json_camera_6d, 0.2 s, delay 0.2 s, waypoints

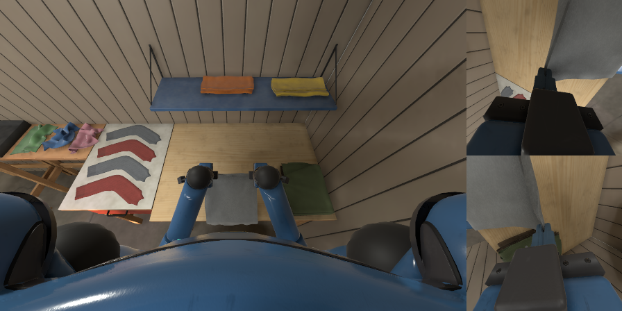R 108 84 711, 0 7 100, 0 -100 7, 4. L -107 84 711, 0 7 100, 0 100 -7, 3. Base. Head 0 58. Camera 858, 0 -53 -85
{"right": {"position": [0.108, 0.084, 0.711], "rotation": [-1.000, -0.001, 0.004, 0.001, -0.997, 0.072], "gripper": 0.004}, "left": {"position": [-0.107, 0.084, 0.711], "rotation": [1.000, 0.000, 0.002, 0.001, 0.997, -0.073], "gripper": 0.003}, "base": [0.000, 0.000, 0.000], "head": [0.000, 1.012]}

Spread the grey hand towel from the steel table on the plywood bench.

{"right": {"position": [0.108, 0.085, 0.710], "rotation": [-1.000, 0.002, 0.004, -0.002, -0.998, 0.070], "gripper": 0.001}, "left": {"position": [-0.107, 0.086, 0.710], "rotation": [1.000, -0.003, 0.003, 0.003, 0.997, -0.071], "gripper": 0.001}, "base": [0.034, 0.000, 0.000], "head": [0.001, 1.011]}
